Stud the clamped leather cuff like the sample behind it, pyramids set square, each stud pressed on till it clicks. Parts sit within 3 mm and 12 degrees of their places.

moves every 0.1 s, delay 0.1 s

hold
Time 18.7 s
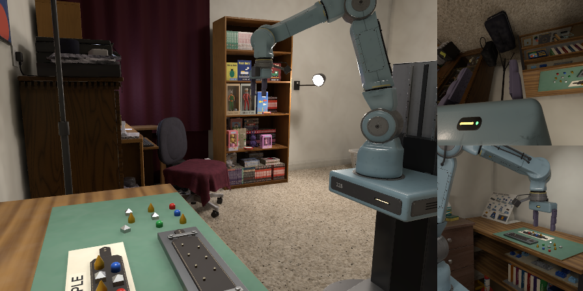C510 R542506559500600500538500408072e618432542

B504500500
B515500500
B529500500
B523500500
hold
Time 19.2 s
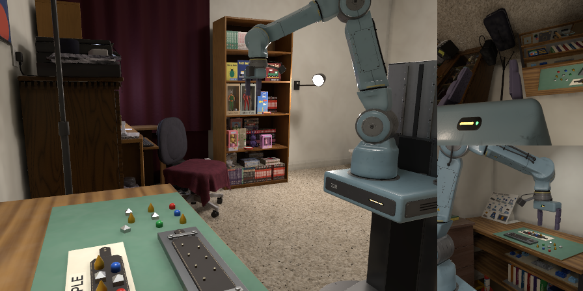C510 R534507556500600500538500408072e612432540

hold
hold
hold
hold
hold
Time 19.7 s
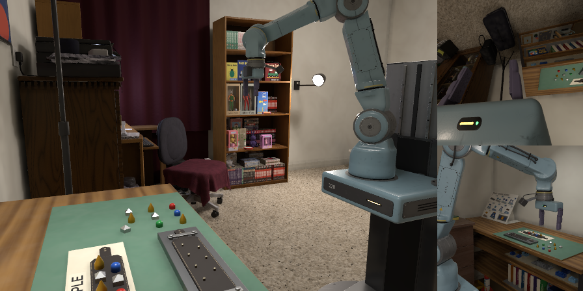C510 R534506556500600500538500408072e610432539

hold
hold
R495504487501491499460
R489508473502482497460
R483512462503474495460
R481514457503470495464
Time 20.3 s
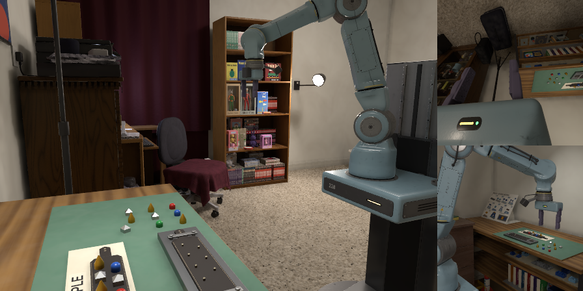C510 R532508550502600501550500414060e608433539

R479515453504468496500
R478515452505467497500
R479515453505468497500
R479515454505468498500
R478515453506467499500
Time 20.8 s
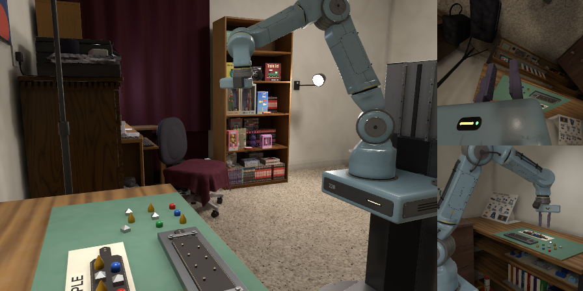C510 R521516526506599513590500457024e592438537

R478515453506467499500
R478515453506468500500e468518484
R477515454506468501500
R476515452506467502500
R477515451506468503500
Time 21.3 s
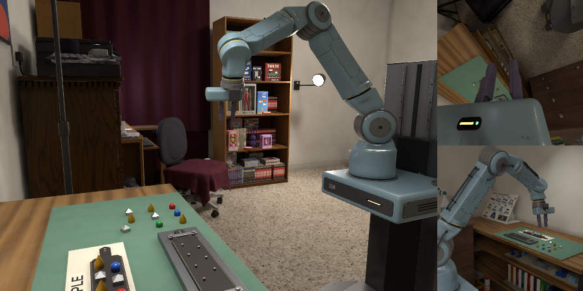C510 R508524500496597525598500518024e574447528

R477515452505468503500
R476514453505468504500
R476515451505467505500
R476515451504467505500
R476515451503467505500e482522481
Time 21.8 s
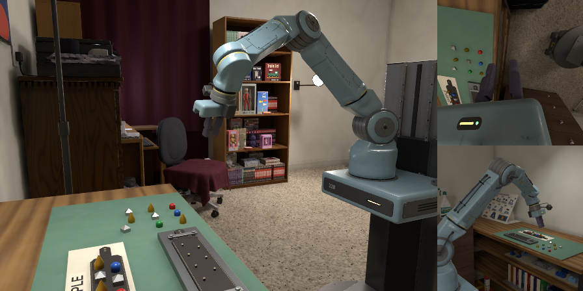C510 R495532473473593526569500572024e563457514

R476514451502467506500e482523483
R476514450502467507500
R476514450501468507500
R476514450500468506500
R477514451499468506500
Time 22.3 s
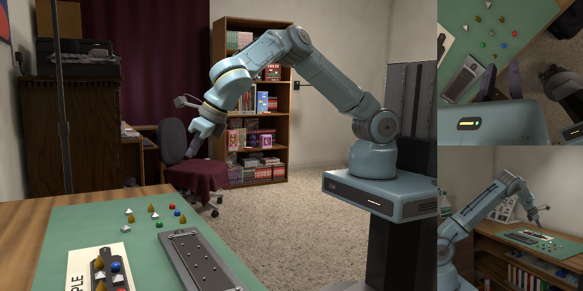C510 R482541446453588507514499599024e554470503

R478514452498469507500
R480512456498472506500
R484510466498482504500
R488507476499492502500
R493503488
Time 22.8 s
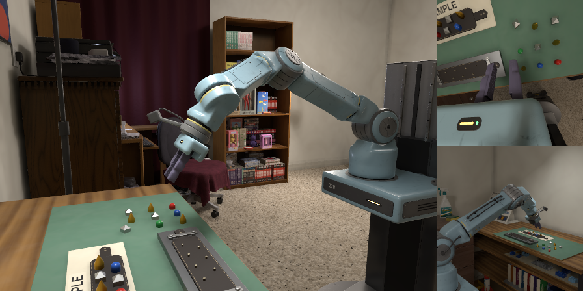C510 R472548421448583480463499593024e546487494

hold
hold
hold
hold
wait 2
R498506511499500501500e495500513
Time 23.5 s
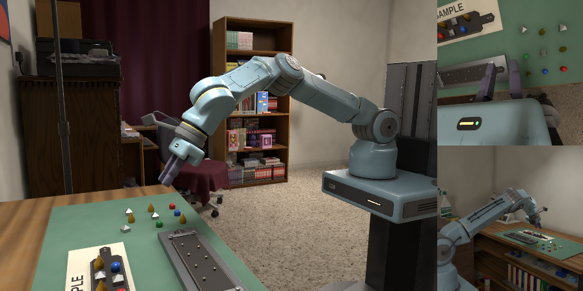C510 R470548418448582479462500592024e546490491

R495512522499500502500
R492517534498500504500
R493519537497500506500
R493522539497501506500
R494523533498501506500
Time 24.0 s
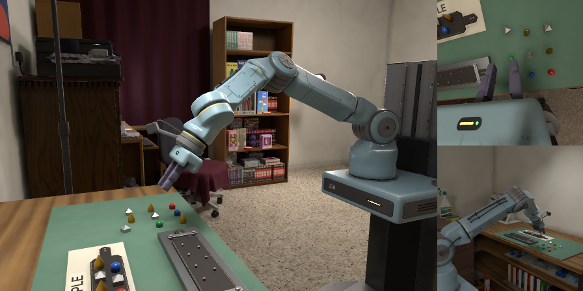C510 R467555431443579477462500592024e543487503

R496523523498500504500e496502514
R498520513499500502500e495506508
R499512505
R500504501
hold
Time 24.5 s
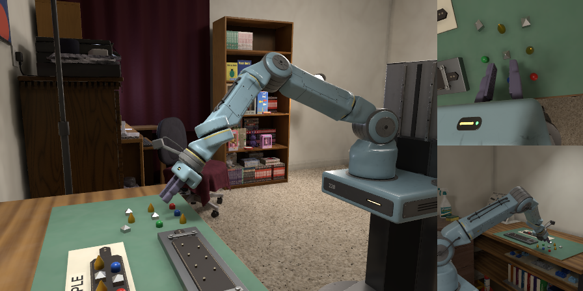C510 R465566442438574475463500593024e541488509

hold
hold
R491510497500499501500
R483520494
R485524495500499500500
R493518497
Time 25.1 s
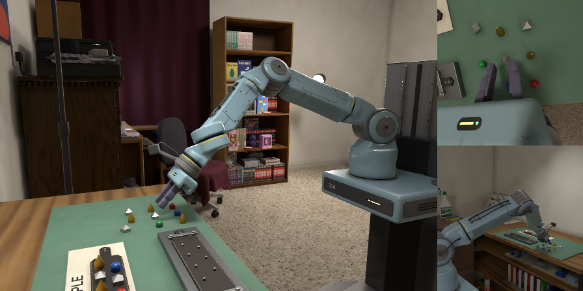C510 R462570441437574475462500592024e539493508

R498510499
hold
hold
R500500500500500500476
hold
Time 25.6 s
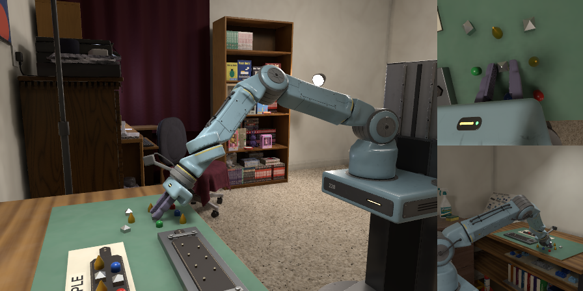C510 R460575440438574474461500592024e538497506

hold
hold
hold
hold
hold
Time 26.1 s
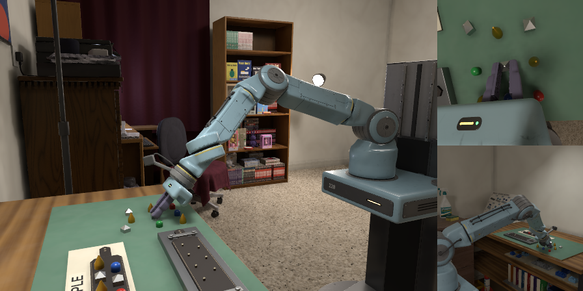C510 R460575440438574474461500592015e538497506

hold
R500487498
R502475495e504488503
R509470483
R514477470
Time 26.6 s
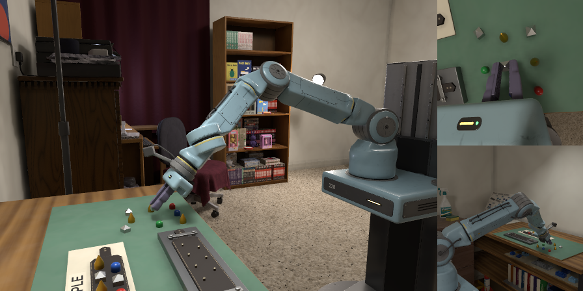C510 R461568438438574474461500592015e539495506

R519485459
R521496456
R520500455
R521500454e508510468
R522500454
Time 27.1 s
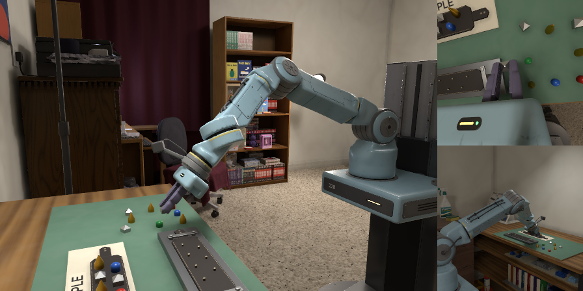C510 R471563415438574474461500592015e544493492

R521501455
R521500454
R521500454
R522501455
R521502456
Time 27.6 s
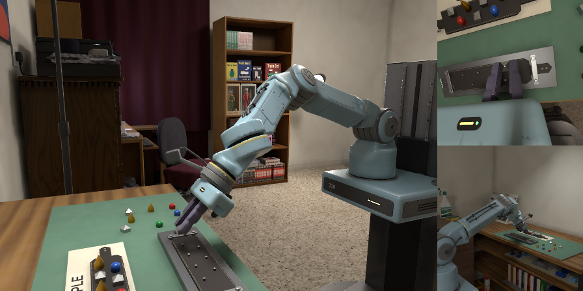C510 R482563390438574474461500592015e551500473

R520503457e519527465
R518504461500500500500e520530467
R514505470e518528471
R510504478
R504502489
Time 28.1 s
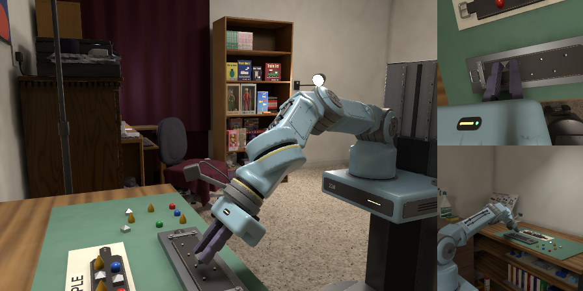C510 R492565370438574474461500592015e562514454

hold
R500500500
hold
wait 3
R500505498
R501510496
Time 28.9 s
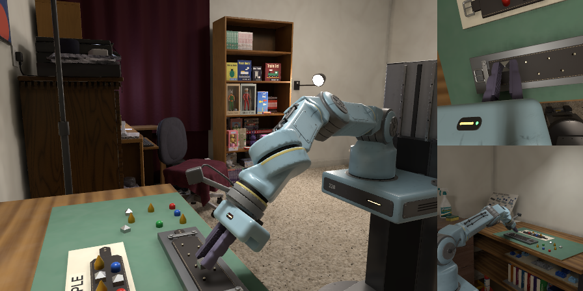C510 R493565368438574474461500592015e564517451

R501510497
R500506499
R500505500
R500505500
hold
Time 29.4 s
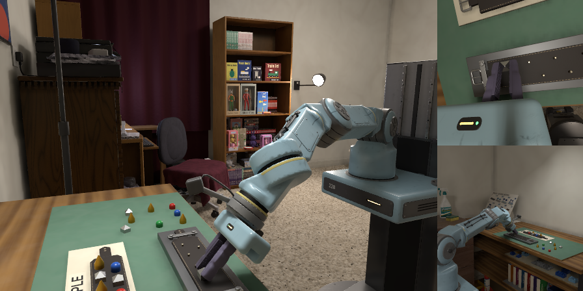C510 R493569367438574474461500592015e566521450

hold
R500499500
R500497500
hold
R501501500
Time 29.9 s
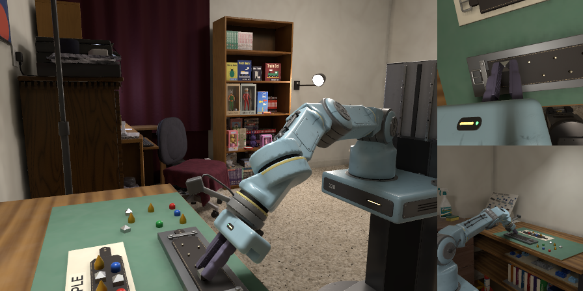C510 R493569367438574474461500592015e566521450

R501504499
R500504500
hold
hold
R500500500500500500500
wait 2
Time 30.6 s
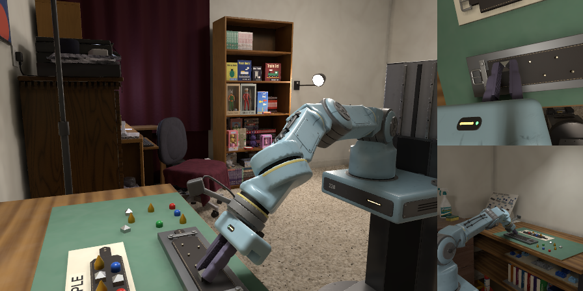C510 R493570367437573474461500592015e566521450

hold
hold
hold
R500500500
hold
hold
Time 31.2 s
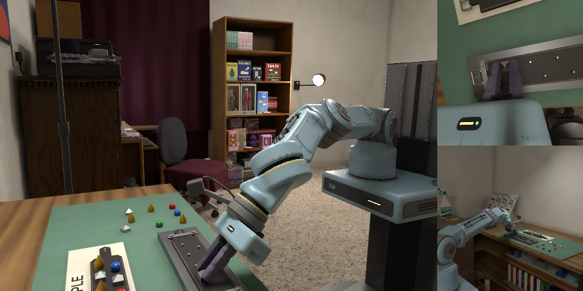C510 R493570366437573473461500592015e566521450

hold
R500499500500500500510
R500499500500500500506
hold
hold
R500500501
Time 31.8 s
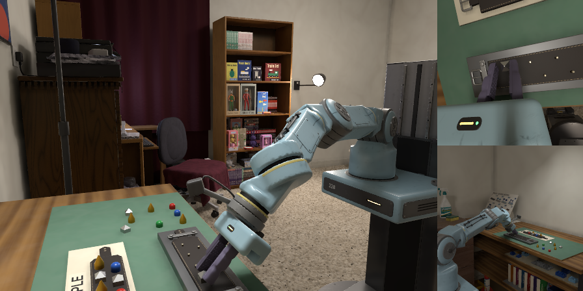C510 R493570367437573473461500592021e566521450

R500500502
R499497502500500499500
R497492501
R497489499
R500493497
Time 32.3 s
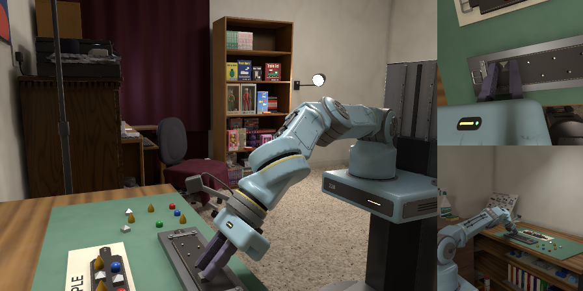C510 R492568367438574473461500592021e565520450

R502499496
hold
hold
R500499500500500500488
hold
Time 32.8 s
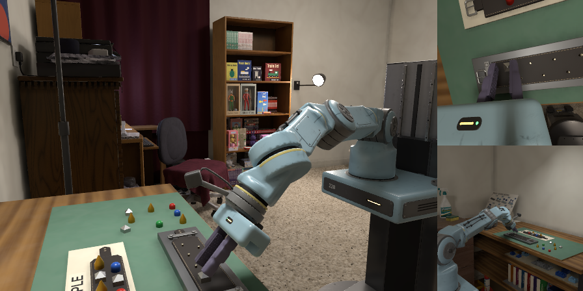C510 R493566366438574473461500592021e567522448

hold
hold
R499501500
R500505500
R501510500
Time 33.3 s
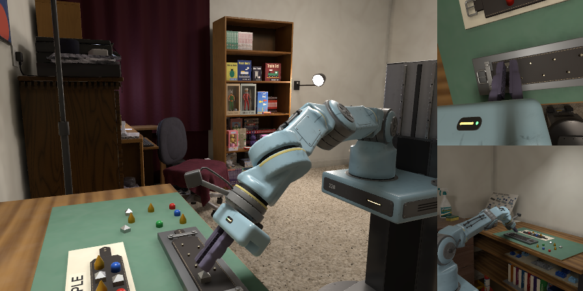C510 R492566366438574473461500592008e567522448

R501513501
R500517502
R501518502
R501518502502500499497
R501517502502500499506
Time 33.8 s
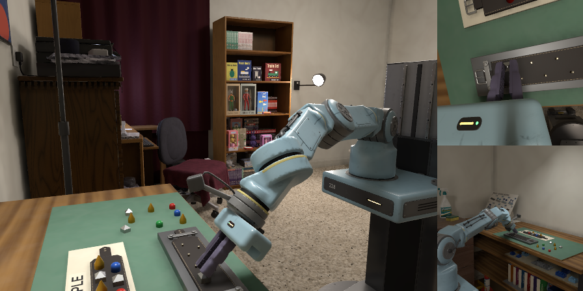C510 R493568366437572472461501592010e566522449

hold
hold
hold
R500508502
R500499504503501497514
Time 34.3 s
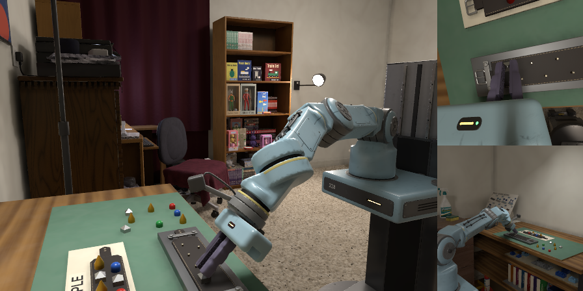C510 R493568366436572472461501592010e566521449

R498490513502501498500
R495480522
R492483536500502499500
R490494546501505497500e477461538
R488499552501506497500e479467539
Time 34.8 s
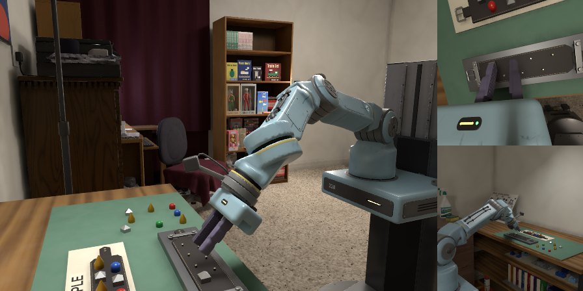C510 R490563378438574476464500593024e560507458

R488500552501506497500e483472537
R489500553501506497500e485475536
R488500552501506496500
R488501553501507496500
R488501552501507497500
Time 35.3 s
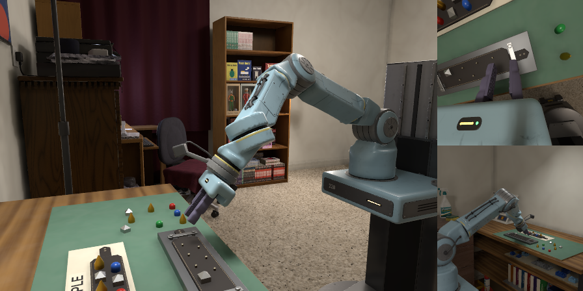C510 R484563407440578484475500597024e551492479

R488500553501506497500
R488500552501506497500e492487534
R488502552501507497500e492490534
R488504552501506497500
R489506550500505497500
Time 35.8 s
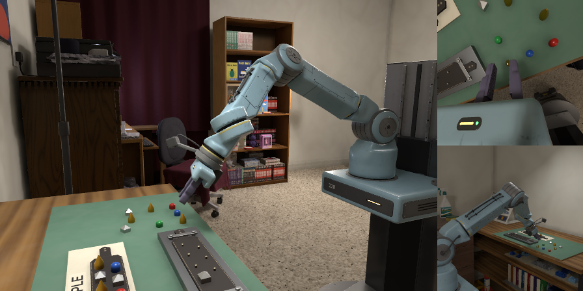C510 R477563436443582493487500599024e547483497

R489507547500505497500
R491508539
R494506528
R497503516500501500500
hold
